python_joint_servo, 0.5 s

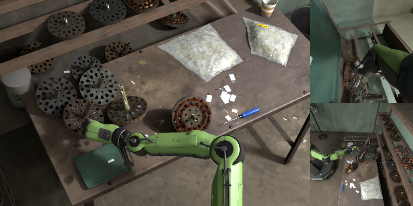R joints -17 110 97 -20 68, 603 -545 61, 58 -57 -58, 82 40 42, 0, tips 15 36 125, 16 56 126, 6 44 70, -10 40 63. Torso joints 261. Camera 177 244 1447, 14 -56 -82, -96 -28 3
arm.servo_j([-0.299, 1.920, 1.687, -0.352, 1.184])
arm.gripper.move(0.000)
arm.move_thumb(0.015, 0.036, 0.125)
arm.move_index(0.016, 0.056, 0.126)
arm.move_middle(0.006, 0.044, 0.070)
arm.move_ring(-0.010, 0.040, 0.063)
torso.move(0.261)

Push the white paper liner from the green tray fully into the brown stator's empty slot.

arm.servo_j([-0.321, 1.938, 1.637, -0.264, 1.244])
arm.move_thumb(0.015, 0.041, 0.124)
arm.move_index(0.016, 0.052, 0.125)
arm.move_ring(-0.010, 0.040, 0.064)
